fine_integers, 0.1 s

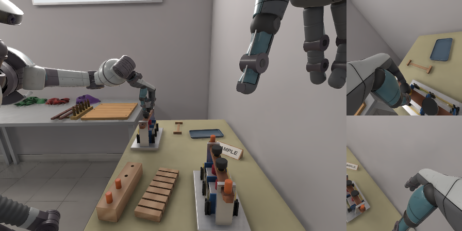R 681 -613 429, 0 0 -100, 100 0 0, 119, tips 21 -14 152, 30 130 154, 6 130 155. L 676 176 178, 1 -1 -100, -86 -52 0, 15, tips 20 -33 154, 23 -83 156, 9 -54 93. Base. Camera 446 -784 461, 35 88 -32, 93 -37 -2
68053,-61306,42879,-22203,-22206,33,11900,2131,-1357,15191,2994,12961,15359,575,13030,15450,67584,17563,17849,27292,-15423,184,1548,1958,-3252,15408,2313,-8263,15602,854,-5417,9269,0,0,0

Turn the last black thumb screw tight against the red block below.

67949,-61151,43015,-22209,-22216,19,11900,2125,-1353,15192,2996,12954,15362,572,13023,15453,67521,17698,17861,27368,-15464,90,74,2267,-4138,15150,2413,-7158,15244,854,-5367,8970,-14,13,-1
